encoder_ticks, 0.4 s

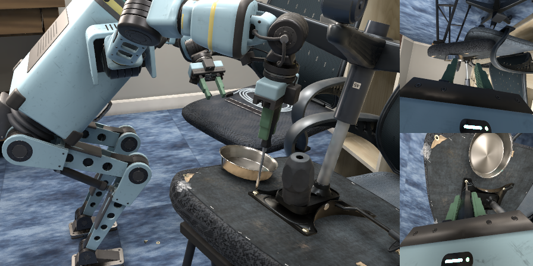R joints 47 124 -27 65 130 -93 13, 364 -721 818, -9 6 -99, 75 66 -3, 26. L joints 120 6 -84 111 57 -42 25, 419 -227 707, 4 -87 -50, 100 5 0, 40. Torso joints 122. Camera -22 -1484 1227, 27 86 -44, 96 -29 1
2577,3459,1743,2784,3531,995,2196,26,3412,2115,1087,3309,2694,1575,2328,40,122

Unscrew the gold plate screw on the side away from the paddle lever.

2521,3513,1685,2782,3636,1042,2708,0,3411,2116,1086,3309,2694,1576,2328,40,122
